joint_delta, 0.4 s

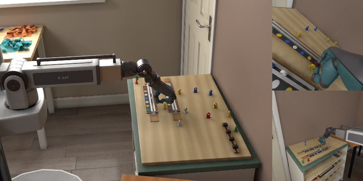R joints 11 89 77 -1 -56 3, 693 -117 828, -7 2 -100, 97 -24 -7, 1, tips 18 33 104, 19 63 104, 6 36 87, -9 31 78, -18 32 70. Torso joints 543. Base. Camera 150 -1560 1793, 23 84 -50, 96 -29 -3

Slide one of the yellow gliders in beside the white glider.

R497478502500524489499t500505500i500496499m500500500r500500499l501500500
